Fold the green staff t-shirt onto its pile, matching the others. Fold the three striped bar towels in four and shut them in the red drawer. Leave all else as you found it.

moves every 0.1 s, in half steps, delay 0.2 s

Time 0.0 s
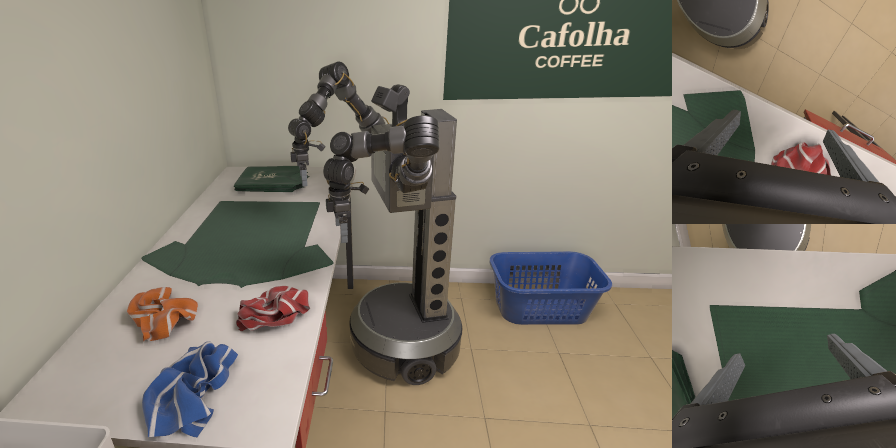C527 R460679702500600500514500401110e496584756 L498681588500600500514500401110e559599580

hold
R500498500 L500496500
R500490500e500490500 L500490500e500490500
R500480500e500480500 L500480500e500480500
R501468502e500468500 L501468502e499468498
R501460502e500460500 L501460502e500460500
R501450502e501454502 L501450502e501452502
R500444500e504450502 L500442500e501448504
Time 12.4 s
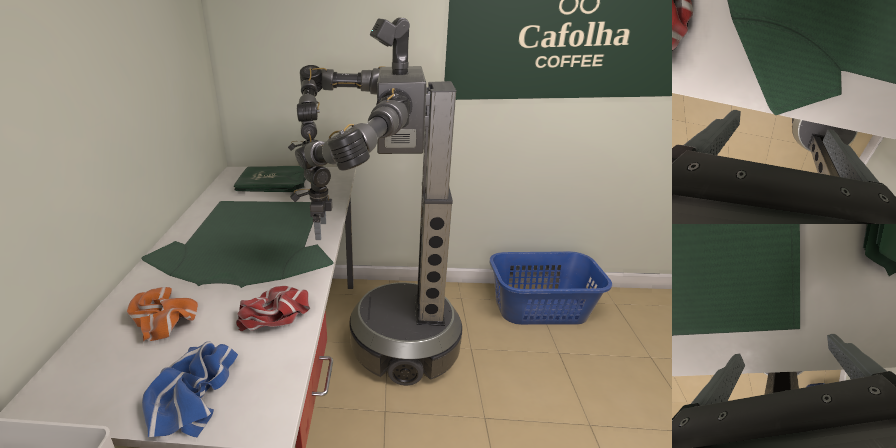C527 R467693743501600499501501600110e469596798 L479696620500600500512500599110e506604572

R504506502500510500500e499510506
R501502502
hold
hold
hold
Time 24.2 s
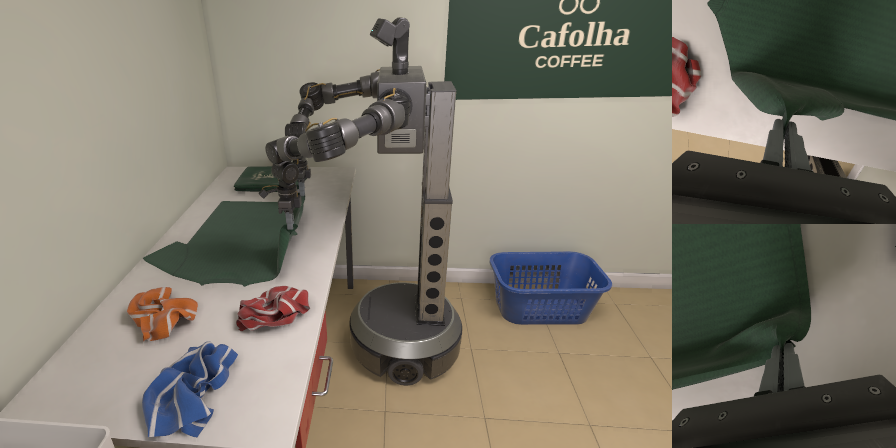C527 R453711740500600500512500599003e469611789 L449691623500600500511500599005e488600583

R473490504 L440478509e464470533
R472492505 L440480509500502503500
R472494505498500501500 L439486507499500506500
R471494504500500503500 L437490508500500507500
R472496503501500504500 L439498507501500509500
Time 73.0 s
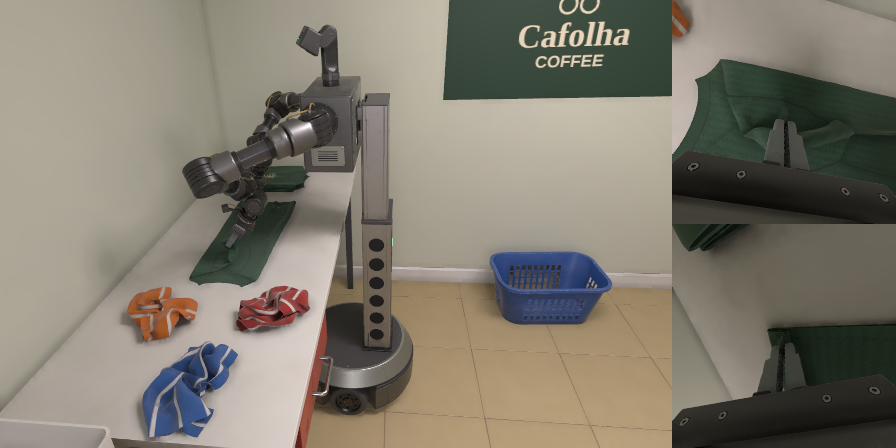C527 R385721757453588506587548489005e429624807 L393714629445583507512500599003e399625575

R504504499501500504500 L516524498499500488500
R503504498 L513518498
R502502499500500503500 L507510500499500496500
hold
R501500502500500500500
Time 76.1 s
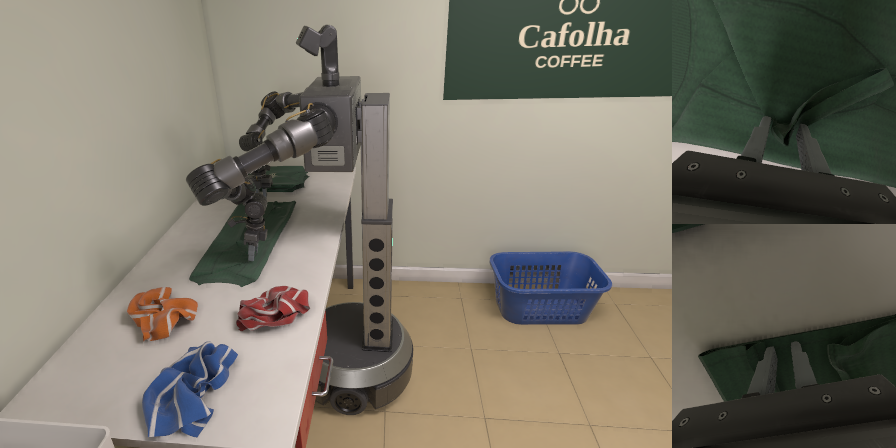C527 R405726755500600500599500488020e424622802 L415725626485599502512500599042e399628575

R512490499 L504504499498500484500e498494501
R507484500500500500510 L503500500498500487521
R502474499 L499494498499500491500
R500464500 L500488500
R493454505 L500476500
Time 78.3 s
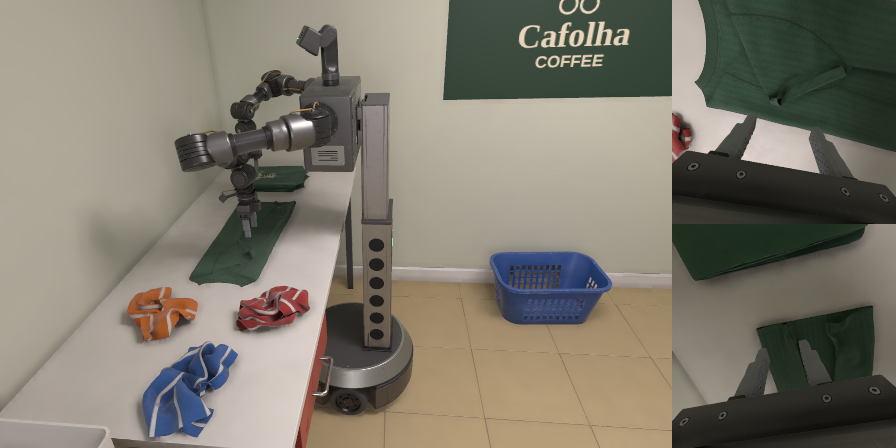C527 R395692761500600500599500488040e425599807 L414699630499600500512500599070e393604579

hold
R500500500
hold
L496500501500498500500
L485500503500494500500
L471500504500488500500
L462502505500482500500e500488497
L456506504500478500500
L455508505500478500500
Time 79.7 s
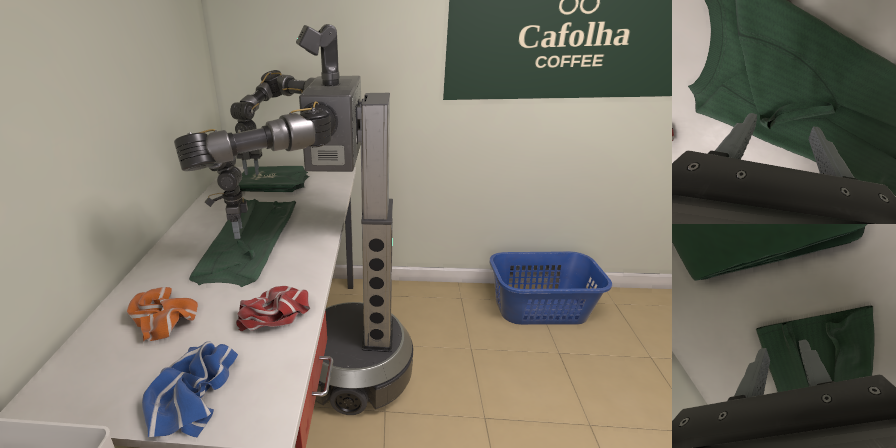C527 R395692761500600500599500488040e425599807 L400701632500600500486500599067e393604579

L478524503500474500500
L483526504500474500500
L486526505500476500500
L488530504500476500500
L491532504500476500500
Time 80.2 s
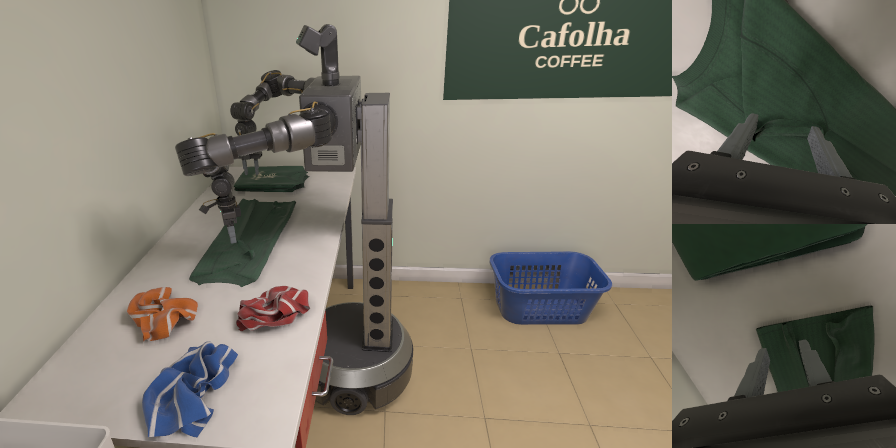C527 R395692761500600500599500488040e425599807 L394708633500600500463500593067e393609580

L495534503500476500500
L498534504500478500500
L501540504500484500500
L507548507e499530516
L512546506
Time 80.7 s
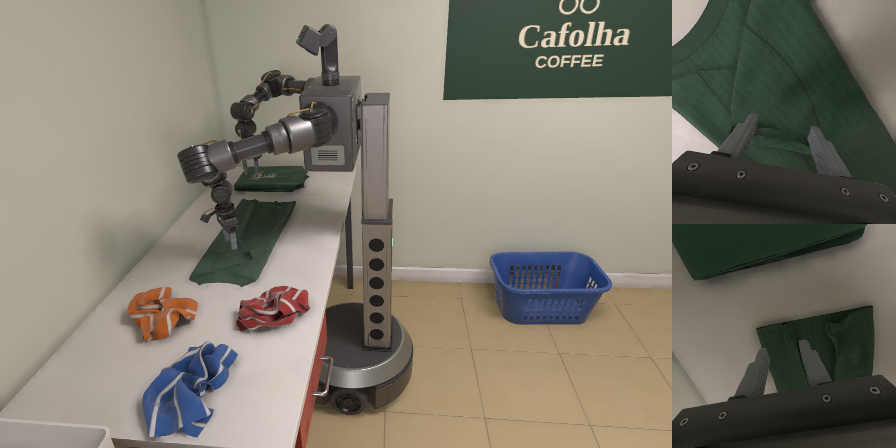C527 R395692761500600500599500488040e425599807 L392716634501600500447500585067e393616582

L509536506
L512524506
L516516508
L521508512
L526502516500500500497
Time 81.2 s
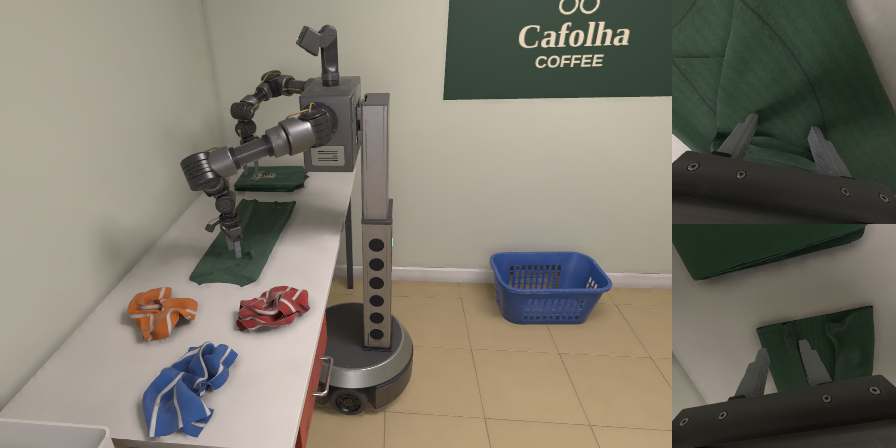C527 R395692761500600500599500488040e425599807 L395725636501600500446500584067e393622585

L528500519500500500496
L530500521
L530500518
L530500518
L530500518
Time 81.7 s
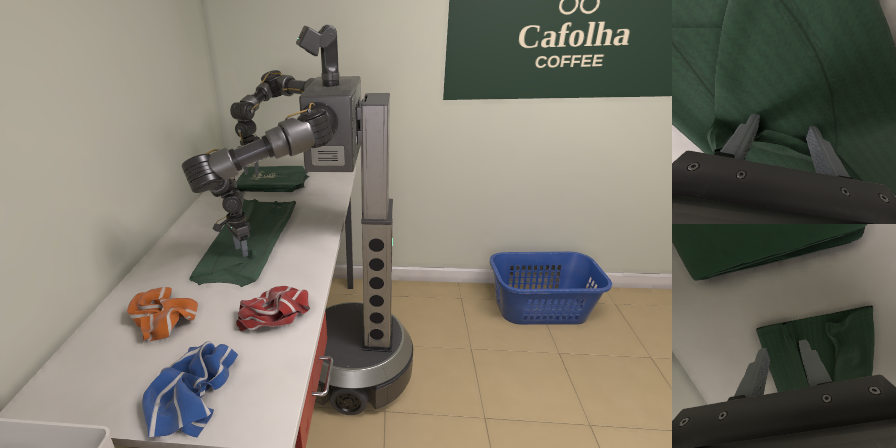C527 R395692761500600500599500488040e425599807 L401726640500600500446500584063e392624589

L531500520
L528500519500500500503
L530500521
L528498519
L527496517
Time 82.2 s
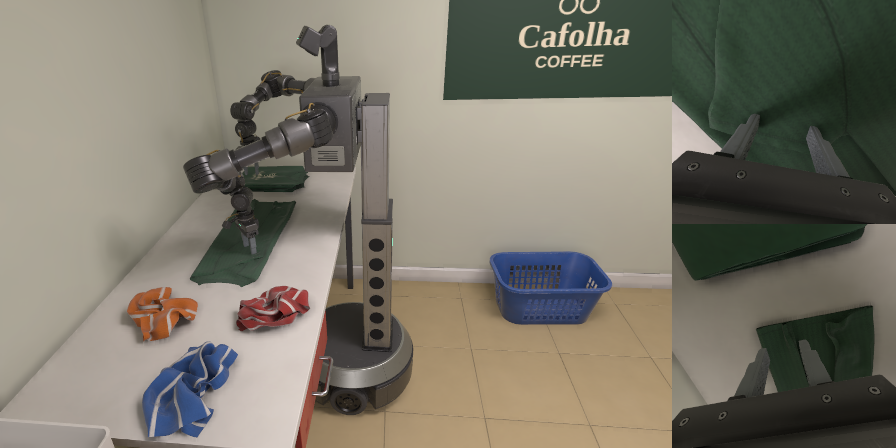C527 R395692761500600500599500488040e425599807 L409726645500600500445500584063e392627594

L525490514
L522480514
L521462512500500500497
L518444512
L515428511e482442530
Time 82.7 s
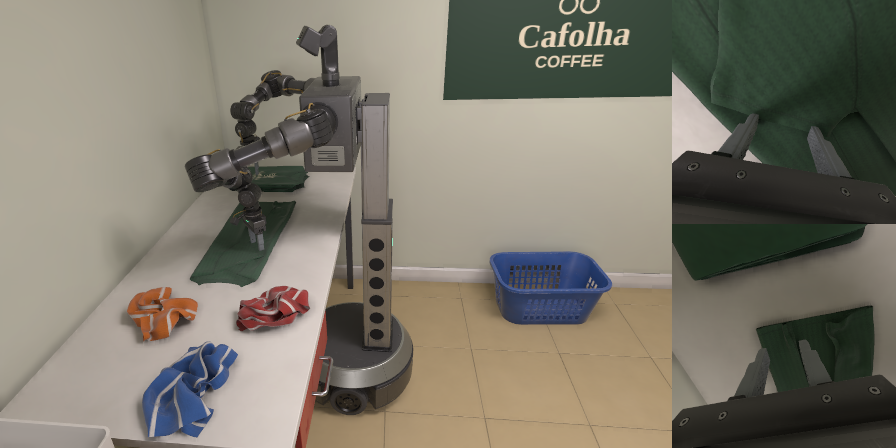C527 R395692761500600500599500488040e425599807 L416722649500600500445500584066e390626600

L515418511e480426534
L513422508e482414537
L512436506e489426533
L508458504e495448523
L504478502499500498503e497476510
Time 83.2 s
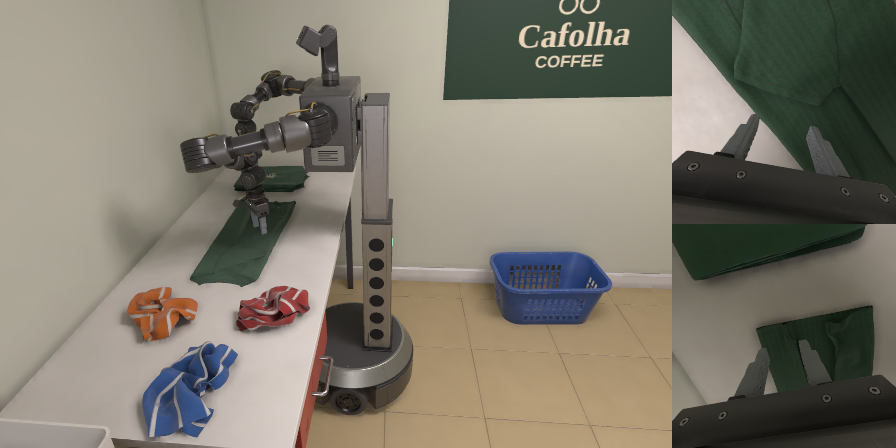C527 R395692761500600500599500488040e425599807 L419705651500600500445500584063e386609607

hold
hold
hold
hold
hold
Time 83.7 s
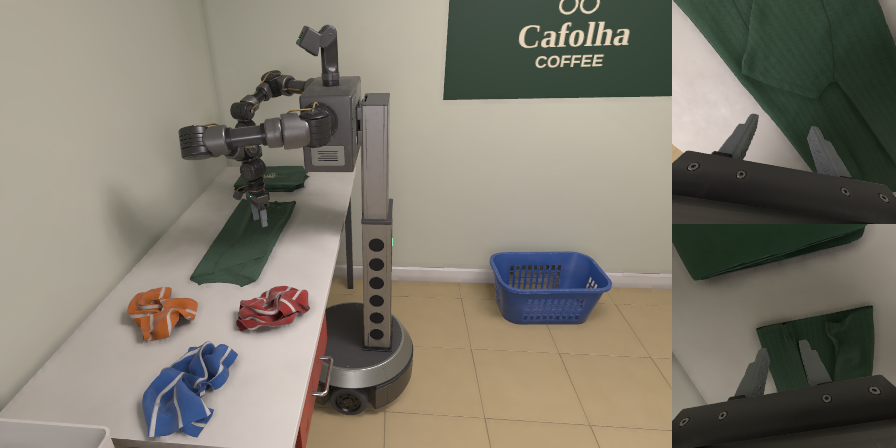C527 R395692761500600500599500488040e425599807 L419701652500600500445501584066e385606609

B500500496
B500500485
B500500470
R502500503 B500500454
B500500441
R503500505 B500500432
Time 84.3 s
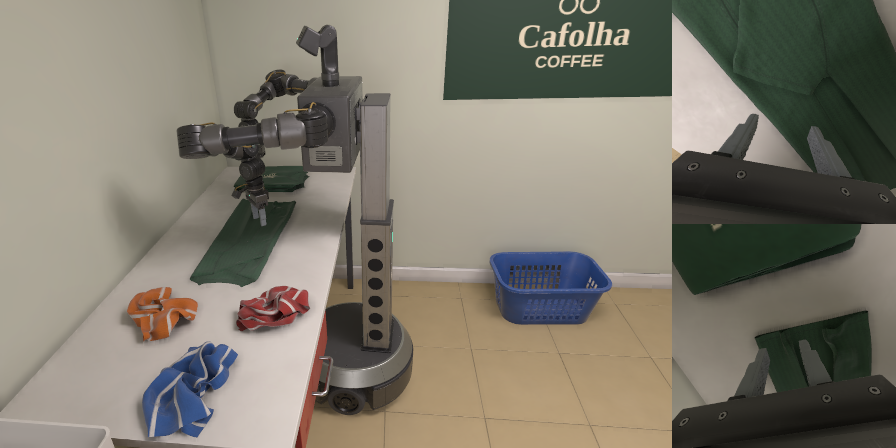C527 R401692768500600500598500481040e435599813 L417701658501600500452500588066e381606618

R502500503500502500500 L502500503 B500500427
B500500426
B500500429
B500500436
B500500446
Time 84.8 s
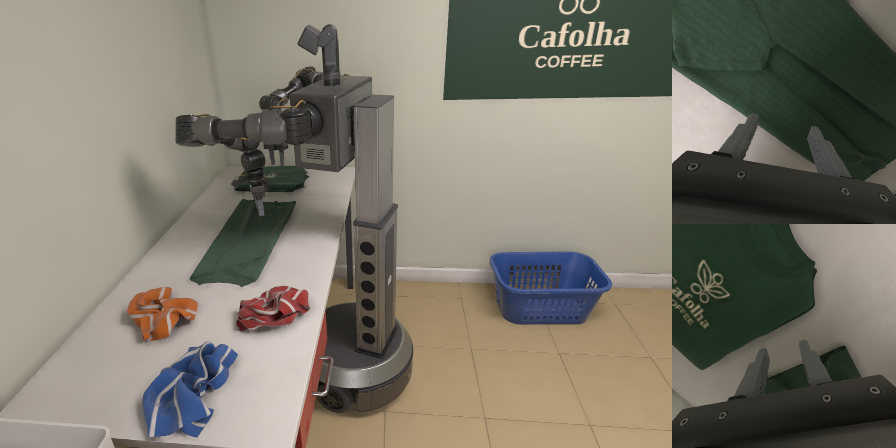C527 R428692793500600500590500456040e471599827 L415701682500600499476501597066e369606652

B500500459
R498500497 B500500475
L498500497
R495498496500498500500 L497500495
hold
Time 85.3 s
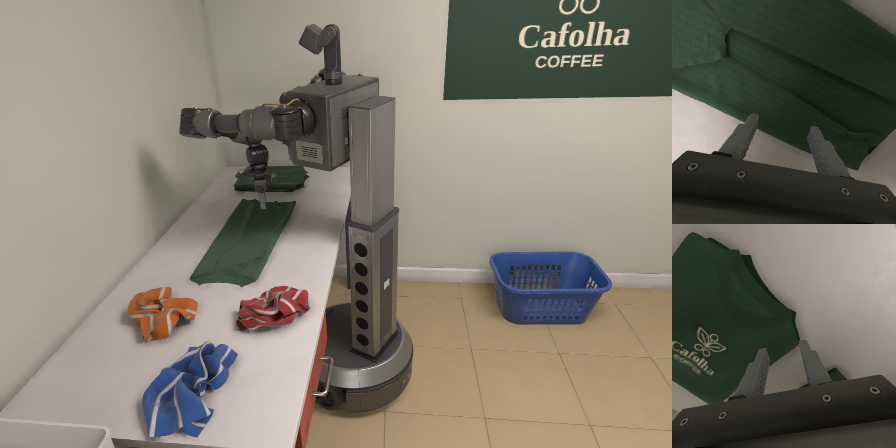C527 R443692802500600500583500444040e491599830 L417701694500600499488501599066e367606670

hold
hold
hold
R490500497500494500500 L502500506
R479500491500486500500 L505502511500502500497
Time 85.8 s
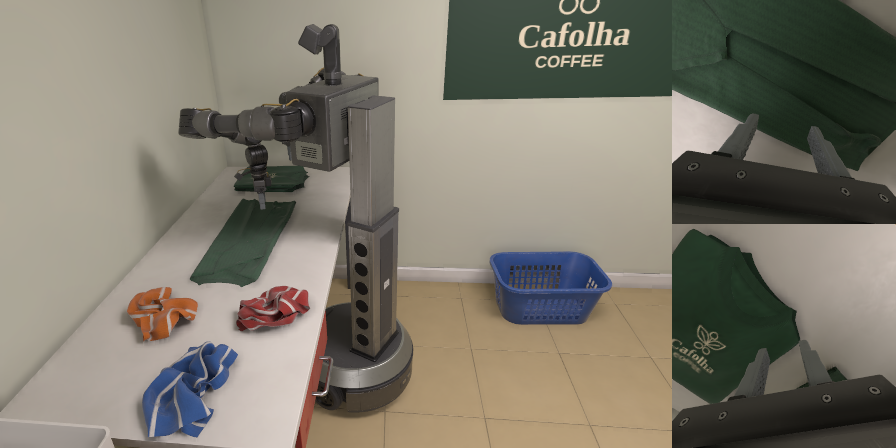C527 R442692802500600500584500445040e490599830 L416701693500600499488501599066e367606669

R465500486502478499500 L508504519
R460500485503474500500 L509506523500504500500
R453500482503468500500 L511506529500504500500
R451500479503466500500 L512506531500504500500
R449502477503464500500 L513506532500504500500
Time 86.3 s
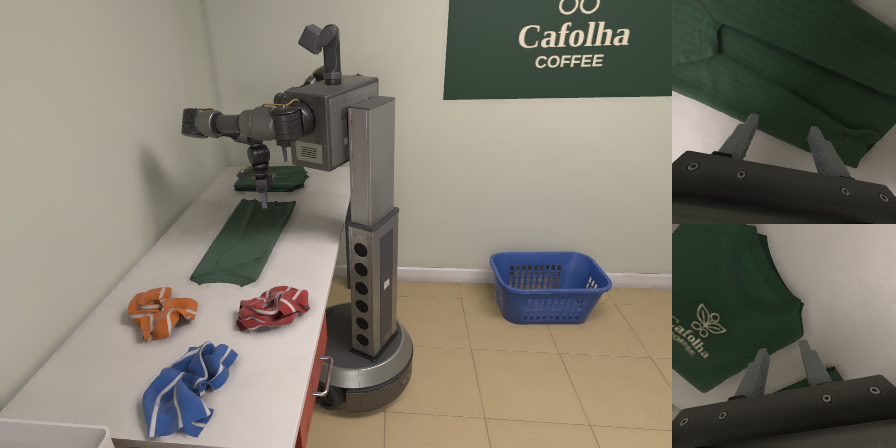C527 R434692798500600501593501462040e482598826 L418702698500600499491501600066e369607674

R451502476501466502500 L512506531500504500497
R454502476501466502500 L512504531502504499500
R453502475503464500503 L513504532503504500500
R454504476503464500500 L513506532501504502500
R454504474503464500500 L512506531500504500497
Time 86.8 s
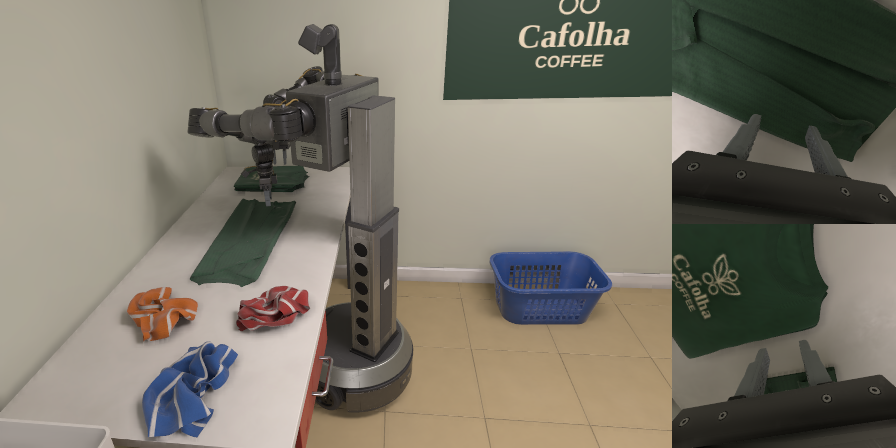C527 R422693793499600503600501492040e470598818 L421703706500600500494500600060e372608681

R457504474503466500500 L512506531500504500500
R459504473503464500500e461492466 L513506532500504500500
R461504473503464500500 L515506531500504500500
R461504473503466500500 L513506532500504500500
R463506472502466499500 L512506531500504500500
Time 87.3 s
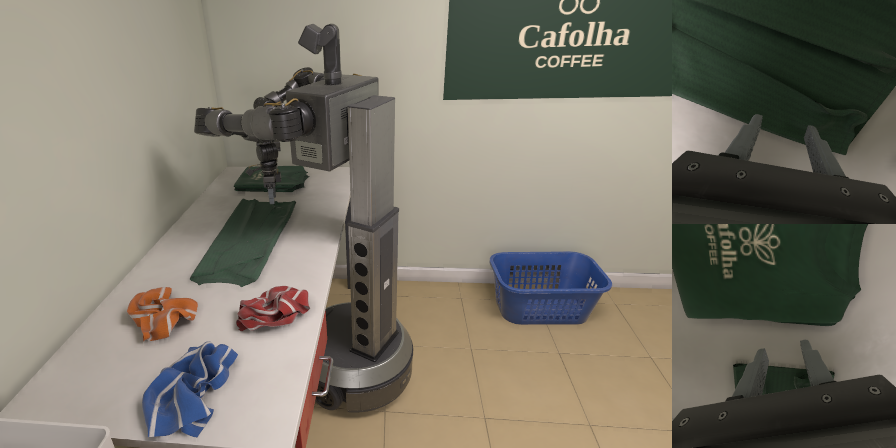C527 R411694786498600504597501523043e460597809 L425705714500600499498501600057e377610687

R465504471500466500500 L512504531500506500497
R466504470501464502500 L512504531
R469504470503464500500 L513506532502504499500
R469506470503464500500 L513506532503504500500
R471506469501466502500 L514506530501504502497
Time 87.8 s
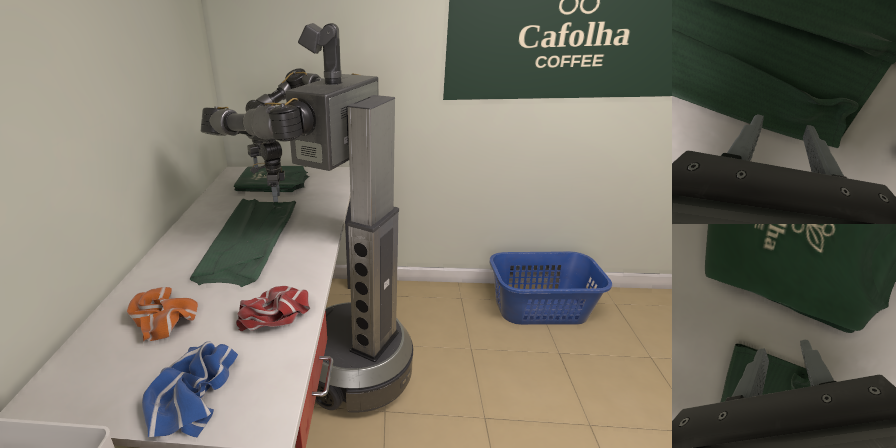C527 R402695779497600505586500552043e453598800 L428706721500600499501501600054e381611693

R472510468502466503500 L512506531500504500500
R472512468502464503500 L513506532500504500500e520498525
R472514468502464503500 L513506532500504500500
R473516465502466503500e478502466 L512504531500504500500
R474518464502466503500 L513504532500504500500
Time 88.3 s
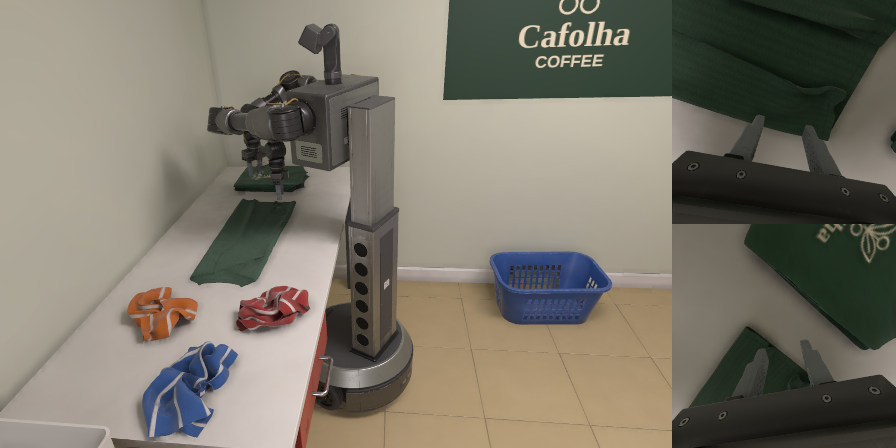C527 R395698771493600505566500575043e447599792 L431708729500600500505500600051e386612699

R474522464502466503500 L514506530500504500496
R477526465500464503500 L512506531501504502500
R479526463501464504500 L513506532503504500500
R482528464502464503500 L513506532502506499500
R481530462502466503500 L513506532
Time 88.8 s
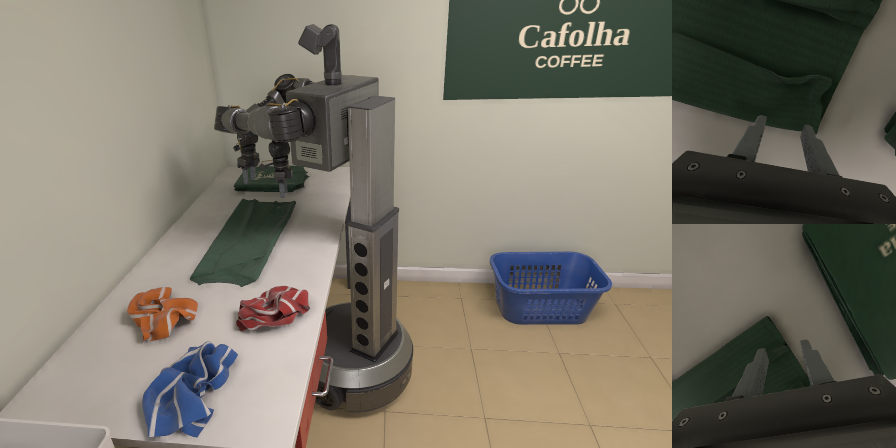C527 R389704762489599504540501591043e442601784 L434709737500600500508500600047e392613704

R483526466501470502500 L510504527500504500500
R485522469500474503500 L510504525
R490518475500478503500e495520486 L508502519
R494514485501484502500e500522493 L506502513500502500500
R497506492501492502500 L503502508
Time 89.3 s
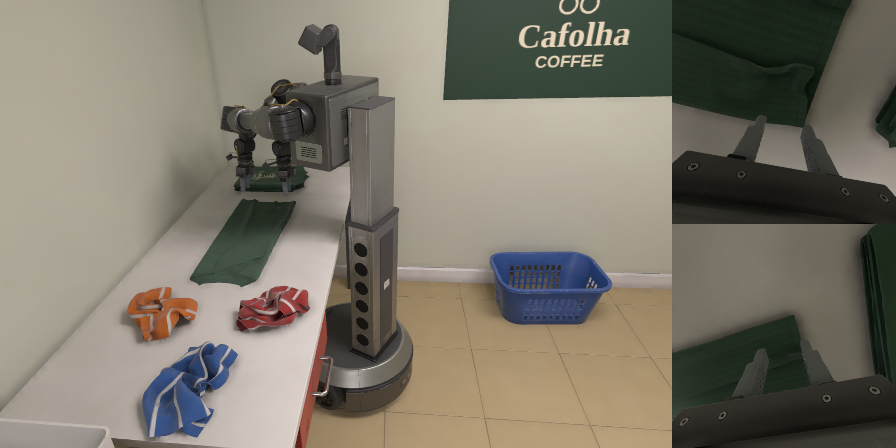C527 R385710754487599502516500599043e440606777 L437711744500600500511500599047e396614708

R499502496
hold
hold
hold
R500508503497500500503 L500508500
R499520508496500498504 L501518502
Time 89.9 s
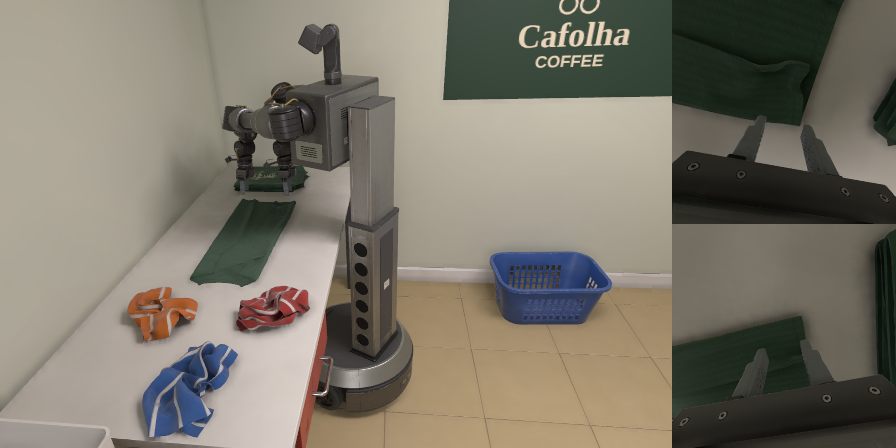C527 R385711753486599502512500599043e440608777 L437711745500600500512500599047e397614709

R499534513493498497500 L502532503
R499540516492498499500 L502540503
R500542517492500499500 L502542503501500502500
R499540516492500499500 L503540505
R501532512 L502532503
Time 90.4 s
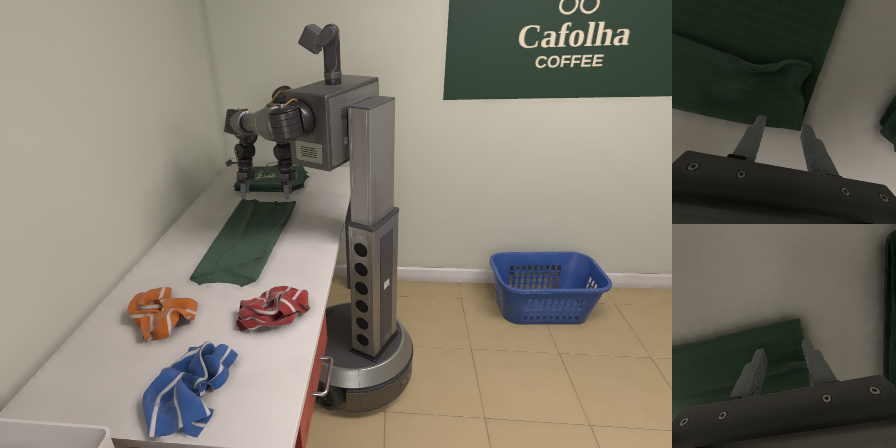C527 R384718756487599497511505599047e441615778 L437718745500600500512500599047e399619709

R501524509496498498500 L501524502
R499520506 L498520501e499526491
R498522501 L500522500e500534490
R499522498 L499520498
R499514498e504522495 L500516500500500500497
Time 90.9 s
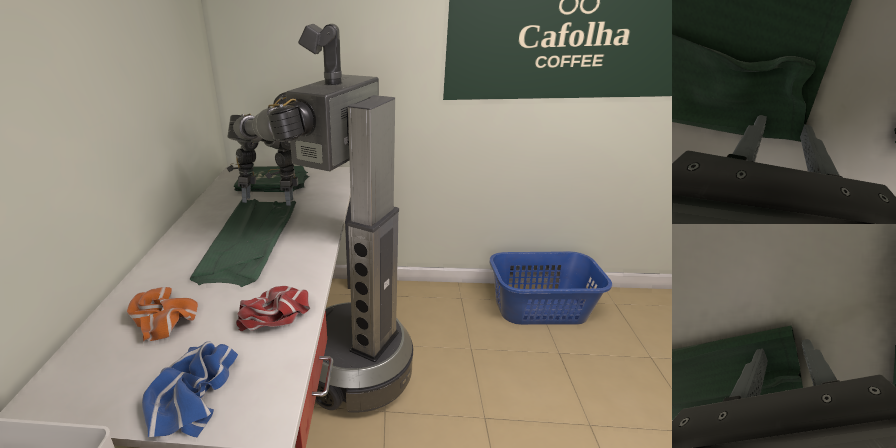C527 R384725758489599493511509599047e441621776 L438725746500600500512500599047e401626708

R502510499 L500510500500500500509
R502508499500502500496 L502508499500500500496
R502506499 L500508497
R501506494498500501494 L499508496500500500493
R501506492 L500508493
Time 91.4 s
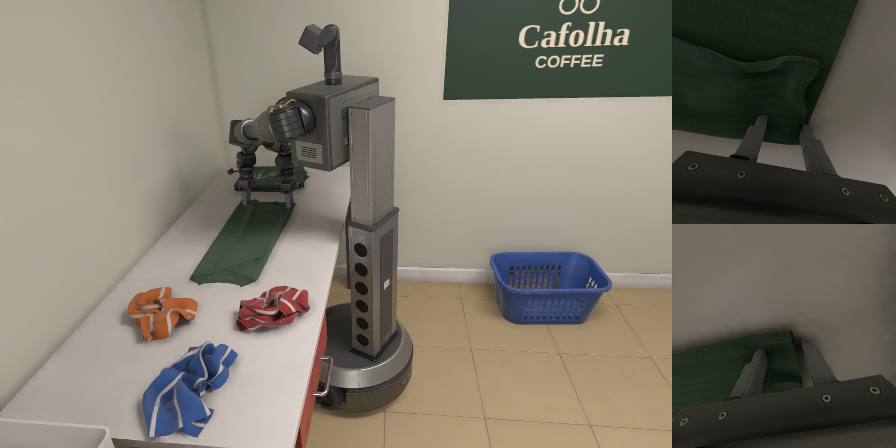C527 R384727758489599493511508599044e442624775 L438727746500600500512500599040e401628708

R500506490499500498493 L499508491500500500494
R499506488499500498500 L499508491
R497506490499500498494 L497508490499500498495
R497506490 L497508490
R500506493500500500495 L499508491497500500494
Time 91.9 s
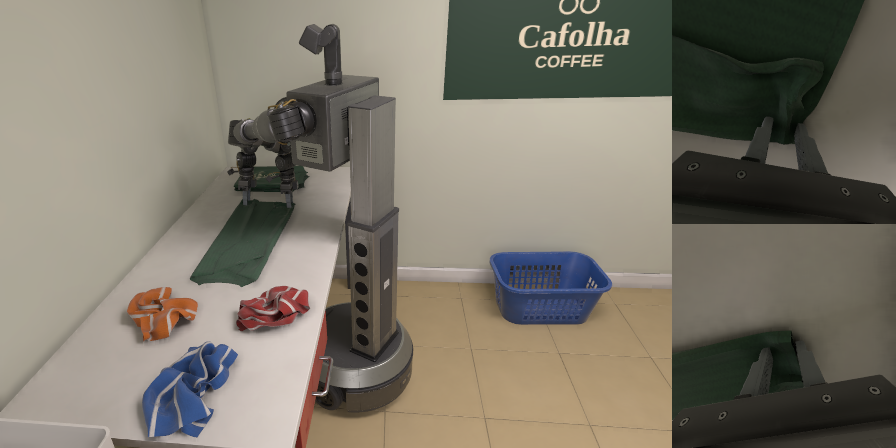C527 R384728757489599493511509599027e442624775 L438727745499600501512499599026e400628707

R500506493 L499508491
R500506493500500500494 L499508491500500500495
R500506493 L497508490
R498506494500500500495 L497508490500500500494
R500506493 L499508491497500500500
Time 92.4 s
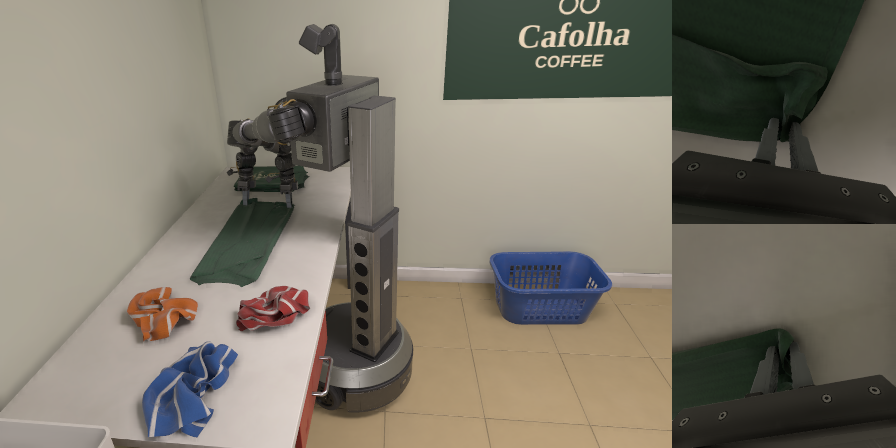C527 R384727755489599492511509599015e442624774 L437727743500600501512499599015e399628706

R498506494500500500496 L497508492497500500497
R500506493 L499508491
R499508496 L499508491
R498508497
L498508494
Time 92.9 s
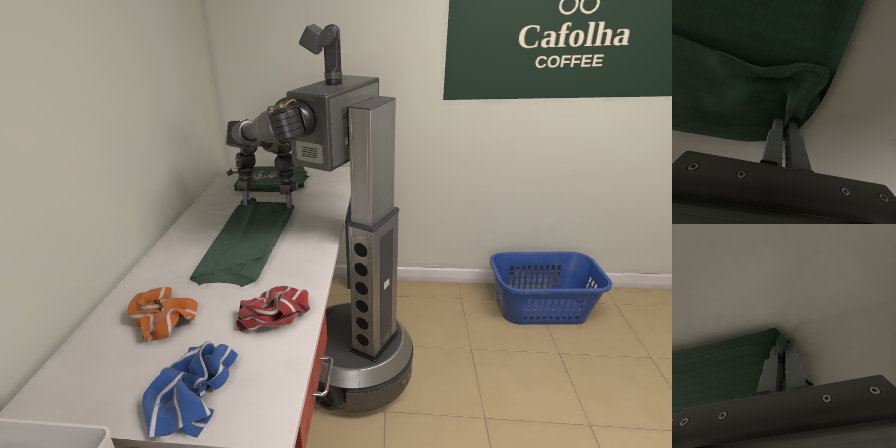C527 R384727753489599492511509599006e441624774 L437727742500600501512499599006e398628705

hold
hold
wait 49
R499496496 L498496494
R498482494499500498500 L499482491
R497464492498500497495 L497464490500500500495
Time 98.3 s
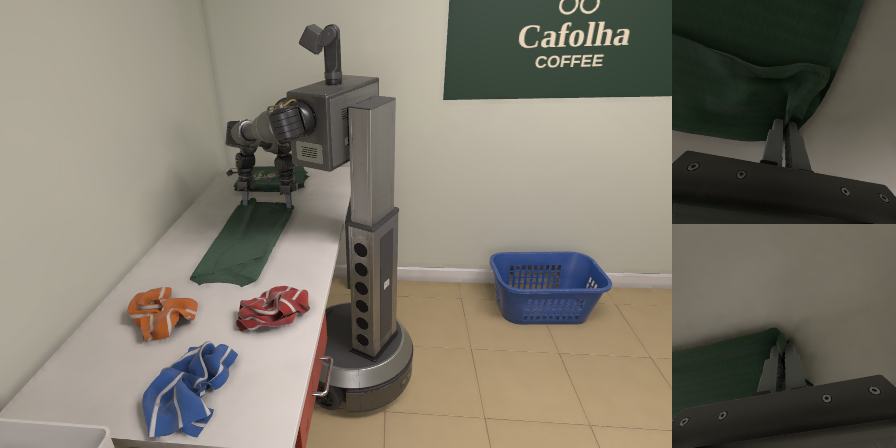C527 R384727753489599492511509599005e441624773 L437727741500600501512499599005e398628705

R497448490498500497500 L499450488500500500500
R498440484498500497500 L498440484
R499438478497500495500 L499438478497500500500
R499438474495500496500 L497438475
R498438470495500496500 L495440472497500500500e486440500
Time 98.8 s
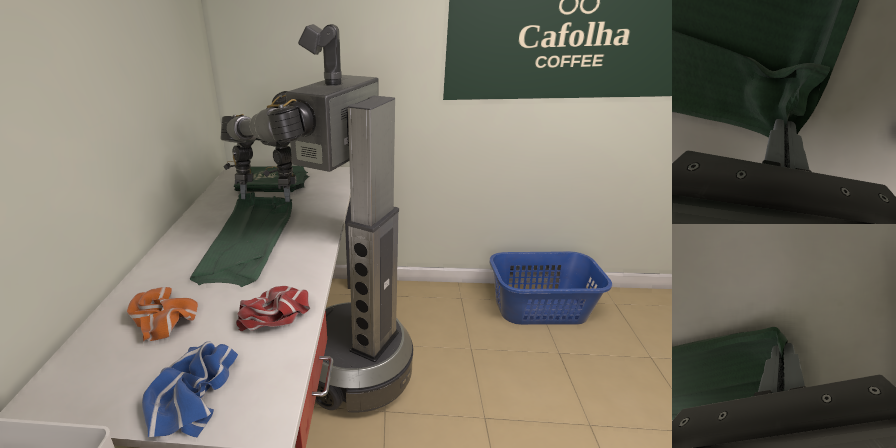C527 R383715750492599490512511599004e440615775 L437715738500600500512500599002e393620704

R498440467495500496500 L496442466496500501500e487426502
R498442462495498496500 L496442463e486430498
R498444462493498497500e495478493 L495444462496500501500e488430494
R497444461493500497500e493468490 L493446459494500499500e487428489
R498450460493500497500e494464487 L491448457493500500500
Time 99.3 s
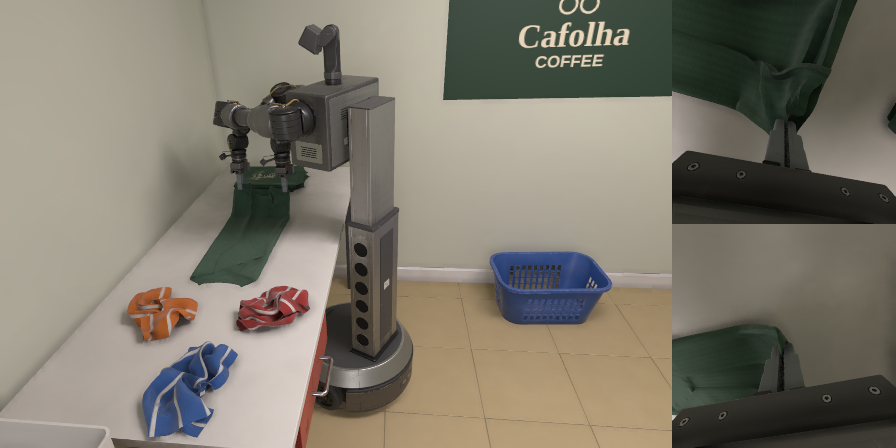C527 R383700741494599486511515598004e438606774 L435700730499600498512502599002e389604703

R500452458495500496500 L492452454493500500500
R498456460493500497500 L494456457493500500500
R499464464495500496500 L495464459
R497472472 L495472469496502501500
R498482480496500498500 L497482478e497472492
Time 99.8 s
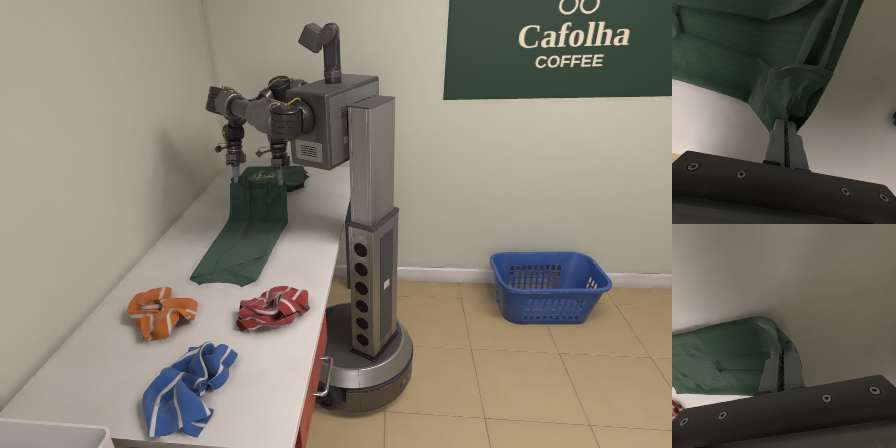C527 R382688731497598481512519597004e437599770 L433688719499600493512507599002e386592700

R500490490 L499490488e503478498
hold
hold
hold
hold
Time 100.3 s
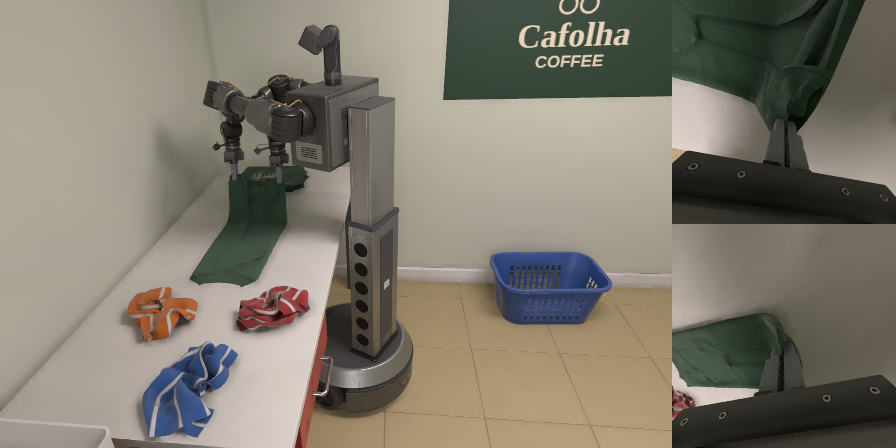C527 R382686729498598479512521597004e437598769 L433686716498600492512508599002e386588699

hold
hold
R500500500 L500500500
B500500503
B499500514
B497500530
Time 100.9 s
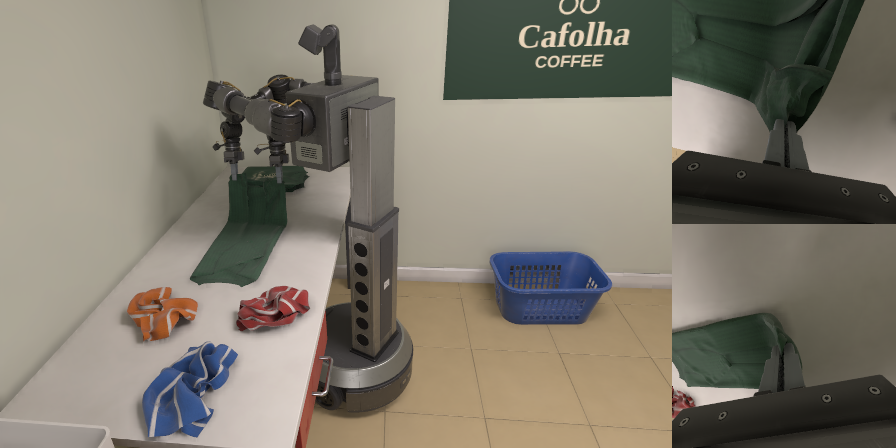C527 R382686728498598479512521597004e437598769 L433686716499600492512508599002e386588698

R499500496500498500500 B496500546
L498500494500498500500 B495500558
R500498493 B494500567
L500500497 B493500573
B493500575
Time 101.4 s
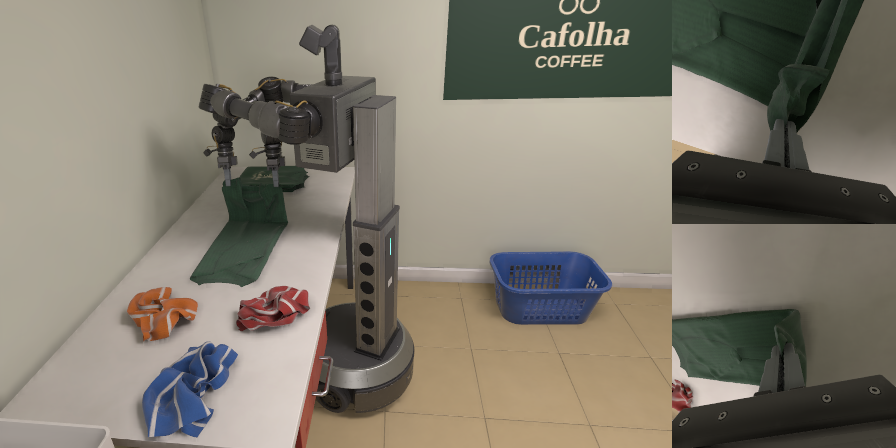C527 R377686706501598479495521598004e424598755 L429686702500600491495509599002e386588677

R502500499 B494500574
B494500569
R500500500 B495500561
B495500549
B497500535
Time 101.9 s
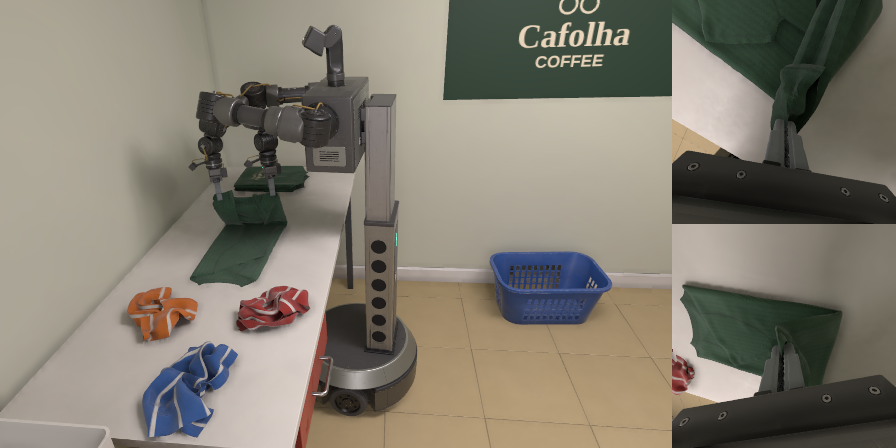C527 R377686670507598480471521593004e411598730 L429686680502600492470508595002e393588645

R501500504 B498500519
R499500506
R497500507 L499500506
hold
hold
